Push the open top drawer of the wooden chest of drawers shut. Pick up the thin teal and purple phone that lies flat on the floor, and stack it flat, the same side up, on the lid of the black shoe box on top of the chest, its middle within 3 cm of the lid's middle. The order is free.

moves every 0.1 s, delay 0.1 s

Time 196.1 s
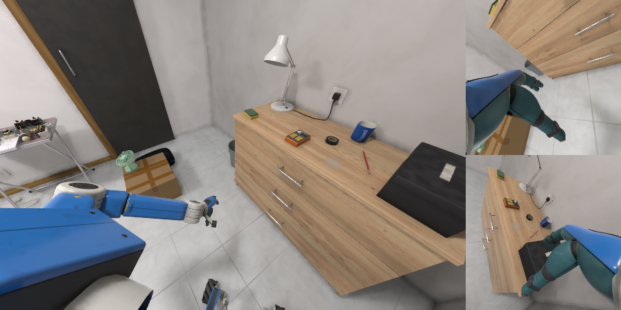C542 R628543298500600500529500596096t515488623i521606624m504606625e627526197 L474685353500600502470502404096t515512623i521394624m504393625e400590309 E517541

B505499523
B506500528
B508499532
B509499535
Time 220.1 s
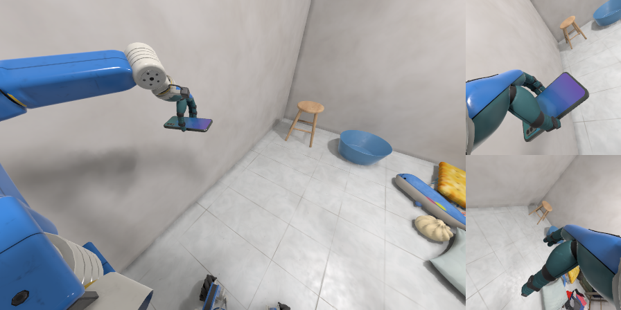C542 R628542298500600500529500596096t515488623i521606624m504606625e627526198 L461569377500600502480502402072t516495625i521408626m504407626e388526301 E517541

R500477499e500480501 L500477499e500480500
R500479498e500481501 L500478499e500481500
R499481498e500482500 L499481498e500482500
R499481499e500481500 L499480499e500482500
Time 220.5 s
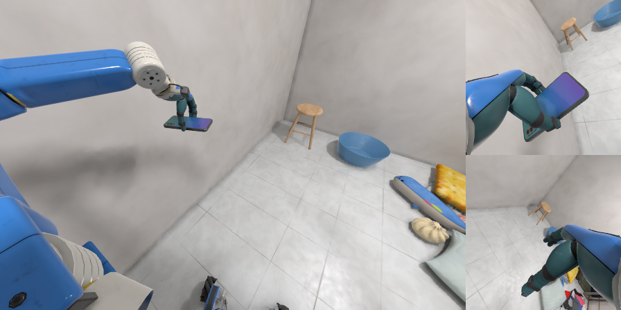C542 R628541298500600500530500596096t515488623i521606624m504606625e627526198 L461569377500600502480502402072t516495625i521408626m504407626e389526301 E517541

R500481499e501481501 L499480499e500482501
R500479499e501480501 L500478499e500480501
R499477499e500478500 L500478499e500478501
R500481498e500478499 L500479499e500478500
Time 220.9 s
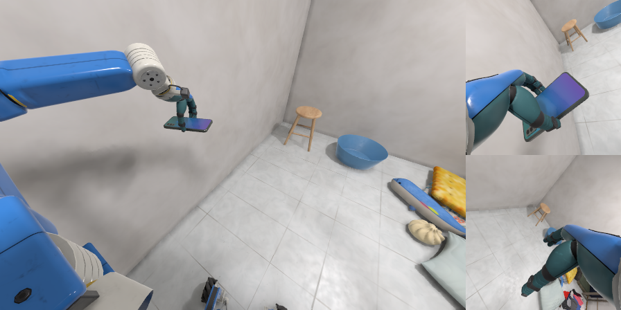C542 R628542298500600500529500596096t515488623i521606624m504606625e627527198 L461569377500600502480502402072t516495625i521408626m504407626e388526301 E517541

R500484498e500481499 L500483498e500481500
R500487499e500485500 L500486499e500486500
R500490499e500490501 L499490499e500491500
R499493499e500494501 L499493499
